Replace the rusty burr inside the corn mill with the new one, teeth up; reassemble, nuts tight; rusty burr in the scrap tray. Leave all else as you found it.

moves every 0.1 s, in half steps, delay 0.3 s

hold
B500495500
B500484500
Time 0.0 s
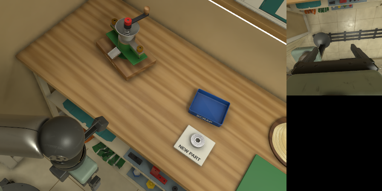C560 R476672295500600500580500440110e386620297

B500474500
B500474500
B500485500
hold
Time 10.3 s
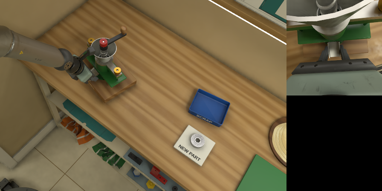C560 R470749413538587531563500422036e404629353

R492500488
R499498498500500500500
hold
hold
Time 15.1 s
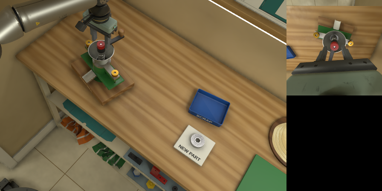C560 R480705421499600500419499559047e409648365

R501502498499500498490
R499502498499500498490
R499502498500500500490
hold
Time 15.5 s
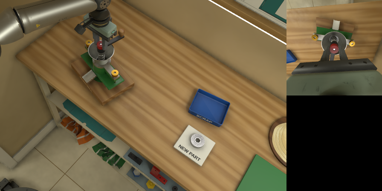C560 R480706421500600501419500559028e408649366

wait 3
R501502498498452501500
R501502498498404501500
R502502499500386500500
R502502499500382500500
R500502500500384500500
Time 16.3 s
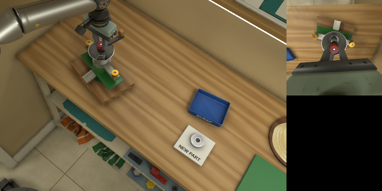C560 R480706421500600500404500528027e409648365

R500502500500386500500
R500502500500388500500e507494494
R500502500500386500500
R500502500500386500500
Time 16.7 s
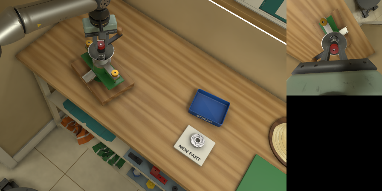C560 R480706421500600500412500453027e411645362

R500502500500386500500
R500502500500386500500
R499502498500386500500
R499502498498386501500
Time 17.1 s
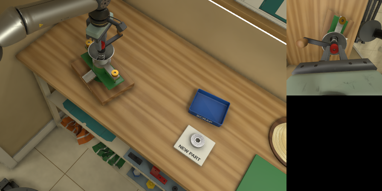C560 R480706421500600500489500401027e414643360

R499502498498386501500e509496493
R499502498500388500500
R499502498500388500500
R499502498498386501500
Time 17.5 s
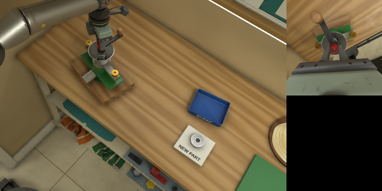C560 R480706421500600500569500427027e416641358

R499502498500386500500
R501502498500386500500
R501502498500386500500
R501502498500388500500
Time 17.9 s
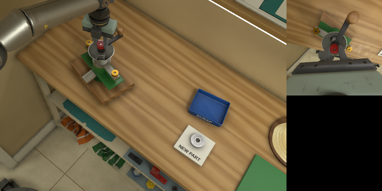C560 R480706421500600500600500494027e419640355

R501502498500388500500e508498492
R501502498500386500500
R501502498500386500500
R502502499500386500500
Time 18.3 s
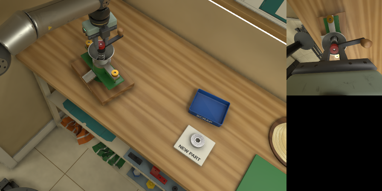C560 R480706421500600500569500572027e422639352

R502502499500396500500
R502502499500434500500
hold
hold
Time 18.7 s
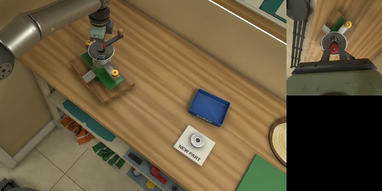C560 R480706421500600500491500600027e425639350

hold
R502502499500500500511
hold
hold
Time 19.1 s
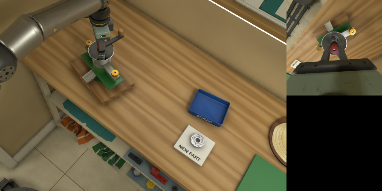C560 R480706421500600500472500596027e425639350

hold
R500500500500526500500
R500500500500572500500
R500500500500602500500
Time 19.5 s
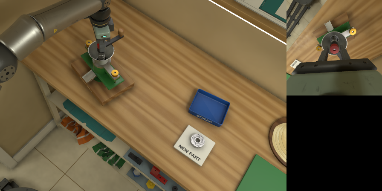C560 R480706421500600500472500596038e425639350

R500498500499612498500
R500500500500612500500
R500500500500612500500
R500500500500612500500e482504516
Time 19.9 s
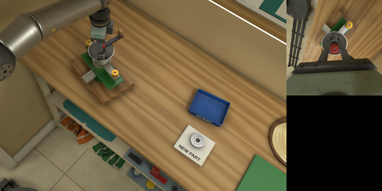C560 R480706421500600500538500592038e423639351

R500500500500612500500
R500500500500612500500
R500500500500612500500
R500500500500612500500
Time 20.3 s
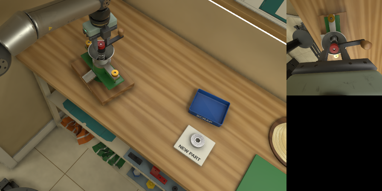C560 R480706421500600500595500532038e420639354

R500502500500612500500
R500502500500614500500
R498500501500612500500
R500498500500612500500e486512516
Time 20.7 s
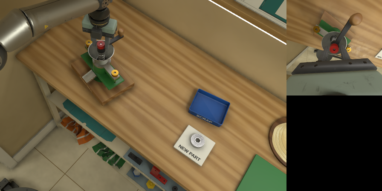C560 R480706421500600500591500459038e417640356

R502500499500612500500
R500502500500612500500
R500500500500612500500
R500500500500612500500
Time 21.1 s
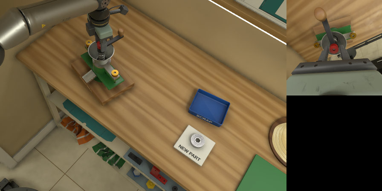C560 R480706421500600500528500404038e414643359

R500500500500612500500
R500500500500612500500
R500500500500612500500
R500500500500588500462e489510511
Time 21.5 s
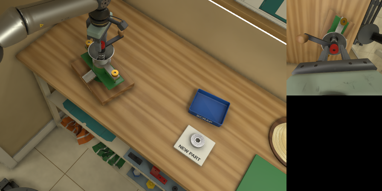C560 R480706421500600499437500422038e412644362

R500500500500542500500
hold
hold
R500502500500472500500
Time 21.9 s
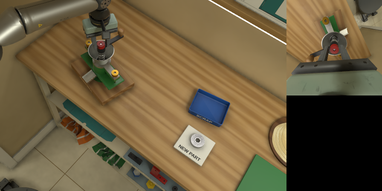C560 R480706421500600500404499471027e411646364

R500502500500428500500
R500502500500398500500
R500502500500390500500
R500502500500388500500
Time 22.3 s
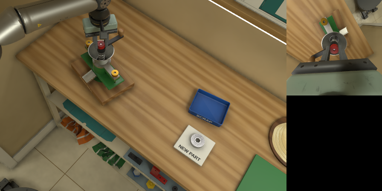C560 R480706421500600500409500458027e411645363

R500502500500386500500
R500502500500388500500e506494492
R499502498500388500500
R499502498500388500500
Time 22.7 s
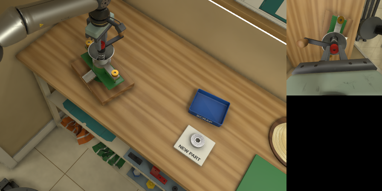C560 R480706421500600500471500404027e414643360

R499502498500388500500
R499502498500388500500
R499502498500388500500
R499502498500388500500
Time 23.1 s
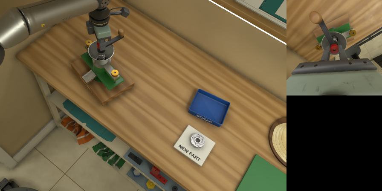C560 R480706421501600500553500415027e416641358

R499502498500386500500
R501502498498386501500e510498491
R501502498498388501500
R501502498500388500500
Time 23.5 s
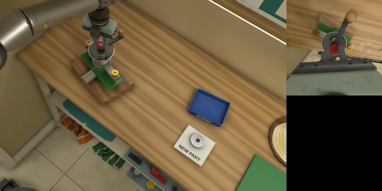C560 R480706421501600500600499496027e419640355

R501502498500388500500
R501502498498388501500
R501502498500388500500
R501502498500388500500
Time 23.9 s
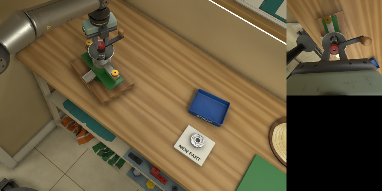C560 R480706421500600501576499565027e421639352

R502502499500388500500e510502493
R502502499500414500500
R502502499500460500500
R502502499500490500500
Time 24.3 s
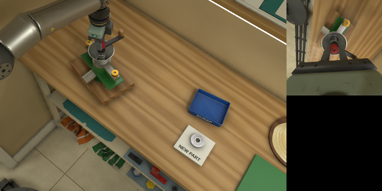C560 R480706421500600501501499600027e425638350

hold
hold
R502502499500500500511
hold
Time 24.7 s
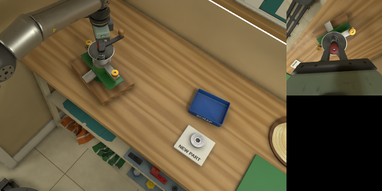C560 R480706421500600500472499596027e425638350

hold
hold
R500498500500526500500
R500500500500572500500
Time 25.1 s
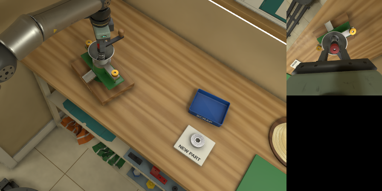C560 R480706421500600500472500596038e425639349

R500500500500602500500
R500500500500612500500
R501500502500612500500
R500500500498612501500
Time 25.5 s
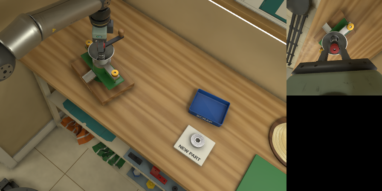C560 R480706421500600501528499596038e424638351

R500500500498612501500
R500500500500612500500
R498500501500612500500e480504516
R500500500500612500500
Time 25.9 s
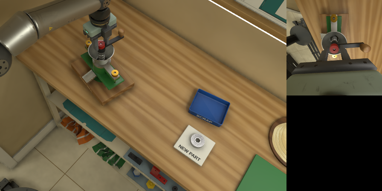C560 R480706421500600500591500542038e421639353

R501500502500612500500
R502500499500614500500
R500500500500614500500
R498500501500612500500
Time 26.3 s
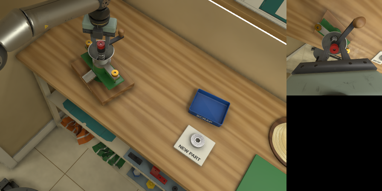C560 R480706421500600500595500469038e417640356

R499500498498612501500
R500500500498612501500
R500502500500612500500
R500500500500612500500e485510513
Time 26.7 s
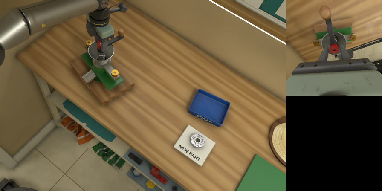C560 R480706421500600500538500407038e415642359

R500500500500612500500
R500500500500612500500
R500500500500612500500
R500500500500612500500
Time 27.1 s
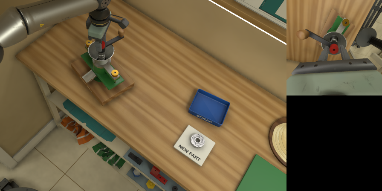C560 R480706421500600500446499416038e413644361

R500502500500586500462
R500500500500542500500
R500500500
hold
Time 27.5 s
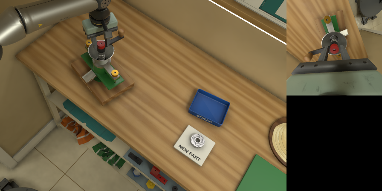C560 R480706421499600500405499468029e411646363

R500500500500474500500
R500500500500428500500e501498498
R500500500500398500500
R500500500500388500500
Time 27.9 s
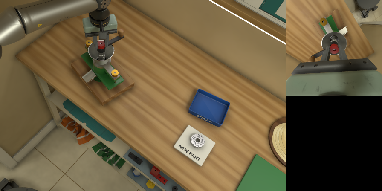C560 R480706421499600500406499465027e411645363

R500500500500386500500
R500500500500388500500
R500500500500388500500
R499500498500388500500
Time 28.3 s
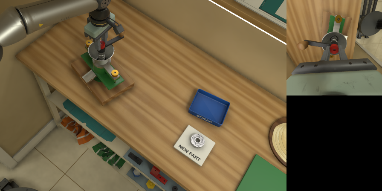C560 R480706421500600500461500408027e413644361

R499500498500388500500
R499500498500388500500e508494492
R499500498500388500500
R499500498500386500500
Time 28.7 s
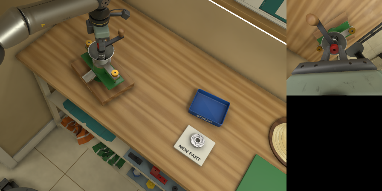C560 R480706421500600500544500410027e415641358

R499500498500388500500
R499500498500388500500
R501500498500388500500
R501500498500388500500
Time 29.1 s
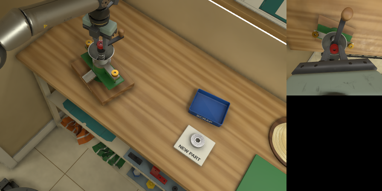C560 R480706421500600500599500485027e418640356

R501500498500388500500e510498491
R501500498500388500500
R501500498500388500500
R501500498500388500500
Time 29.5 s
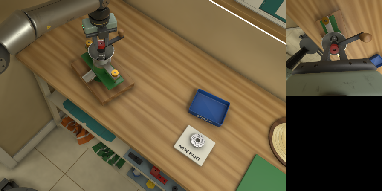C560 R480706421500600500583500556027e420639353

R502500499500388500500
R502500499500386500500
R502500499500412500500
R502500499500458500500
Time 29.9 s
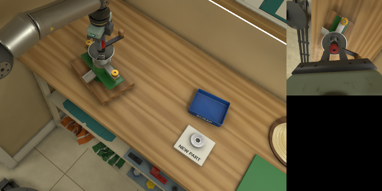C560 R480706421500600500501500600027e424639351

hold
hold
R502500499500502500511
hold
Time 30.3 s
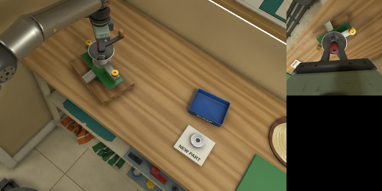C560 R480706421500600500472500596027e426639349

hold
hold
R498500501500508500500
R500500500500546500500
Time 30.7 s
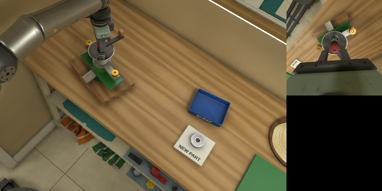C560 R480706421500600500472500596038e426639349

R500500500500588500500
R500500500500608500500e482500516
R500500500500612500500
R498500501500612500500
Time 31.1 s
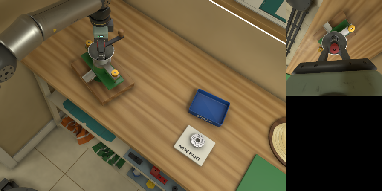C560 R480706421500600500506500600038e424639350

R500500500500610500500
R500500500500610500500
R500500500500610500500
R502500499498610501500
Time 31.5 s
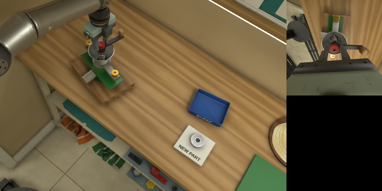C560 R480706421500600501585500552038e421639353

R500500500498612501500
R500500500500612500500
R498500501500610500500e483506515
R500500500500610500500
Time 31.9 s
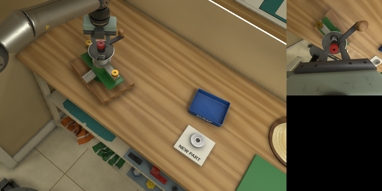C560 R480706421500600500598500481038e418640355

R500502500500610500500
R501500498500612500500
R500500500500612500500
R501500502500610500500
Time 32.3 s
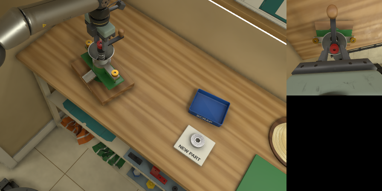C560 R480706421500600500551500414038e415641358

R500500500500610500500
R500500500500612500500e487512514
R500500500500612500500
R498500501500610500500
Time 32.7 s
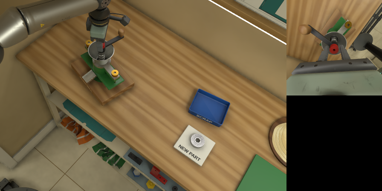C560 R480706421500600500470500405038e413643360

R500500500500610500500
R500500500500610500500
R500502500500612500500
R500500500500612500500e489514513
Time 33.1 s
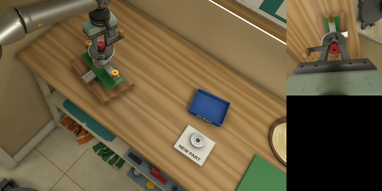C560 R480705421500600500409500459038e411645363

R500500500500602500462
R500500500500562500500
R502500499500522500500
hold
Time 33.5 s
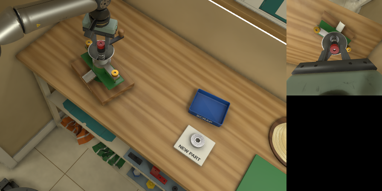C560 R480706421500600500410500544028e409648365

hold
hold
R500500500500452500500
R500500500500406500500
R501500498500392500500
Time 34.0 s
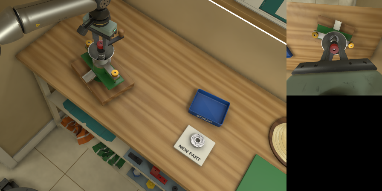C560 R480706421500600500412499548028e409648365

R501500498500390500500
R502500499500388500500
R502500499500388500500e506496492
R502500499500388500500
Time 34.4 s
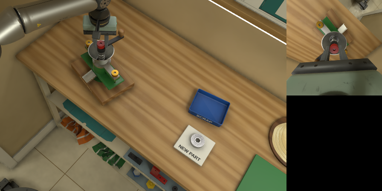C560 R480706421500600500403500474028e411646363

R502500499500390500500
R502500499500390500500
R502500499500390500500
R502500499500388500500
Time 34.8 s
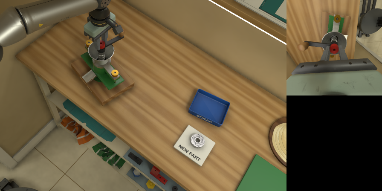C560 R480706421500600500456500410028e413644361

R502500499500388500500
R502500499500390500500
R502500499500390500500e506494492
R502500499500390500500
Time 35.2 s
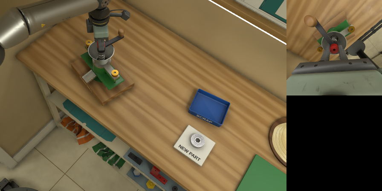C560 R480705421500600499538499408028e415642358

R502500499500388500500
R502500499500388500500
R502500499500390500500
R502500499500390500500
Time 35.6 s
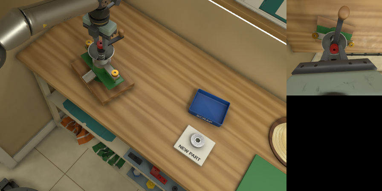C560 R480705421500600500594500467028e417640356

R502500499500390500500
R502500499500390500500
R500500500500388500500e510498493
R500500500500388500500
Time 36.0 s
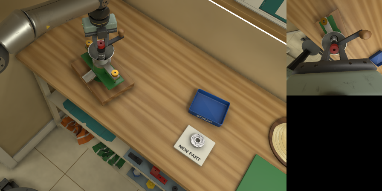C560 R480705421501600500587499549028e420639353

R500500500500390500500
R502500499500390500500
R502500499500396500500
R502500499500436500500
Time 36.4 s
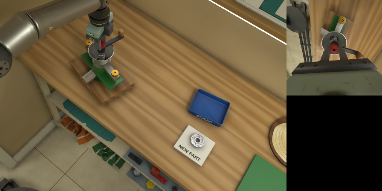C560 R480705421500600501511499599028e423638351

R500500500500478500500
hold
hold
R502500499500500500510
